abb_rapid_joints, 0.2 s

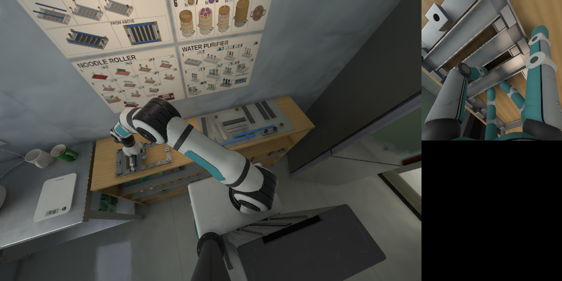R joints -47 57 78 7 43 132, 489 487 824, -2 9 -100, 0 -100 -9, 36, tips 0 -27 147, 100 -32 140, 15 20 146, -16 20 146, -91 -31 143. Torso joints 701. Base. Camera 7 169 1631, 49 -15 -86, -30 -96 0
MoveAbsJ [-46.9,56.6,77.6,6.6,42.8,132.0], vmax, fine, tool0;
g_MoveTo 35.8;
Set_thumb [0.0,-27.4,146.9];
Set_index [99.8,-32.2,140.1];
Set_middle [14.9,19.9,146.3];
Set_ring [-15.8,20.0,146.4];
Set_little [-91.0,-30.6,143.1];
Set_torso [700.8];
Set_base [0.0,0.0,0.0];

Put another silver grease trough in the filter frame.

MoveAbsJ [-47.5,56.0,78.5,4.5,42.1,134.1], vmax, fine, tool0;
g_MoveTo 36.9;
Set_thumb [0.0,-27.8,146.9];
Set_index [100.2,-32.3,140.0];
Set_middle [14.9,20.9,146.3];
Set_ring [-16.5,20.6,146.4];
Set_little [-88.1,-31.6,145.1];
